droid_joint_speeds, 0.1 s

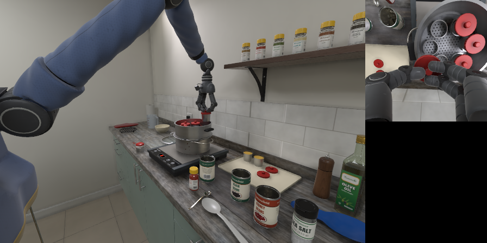R joints 21 135 -54 90 -64 41 62, 252 -986 310, 0 0 -100, 99 15 0, 1, tips 0 -13 158, 15 13 159, -15 7 159. Torso joints 702. Base. Camera -575 -478 468, 90 -38 -22, -40 -92 -3

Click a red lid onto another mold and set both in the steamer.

[-0.22, -0.21, 0.17, -0.16, 0.06, -0.06, 0.11, 1.00, 0.000, 0.000, 0.000, 0.000, 0.000, 0.000, 0.000, 0.000, 0.000, 0.013, 0.000, 0.000, 0.00]
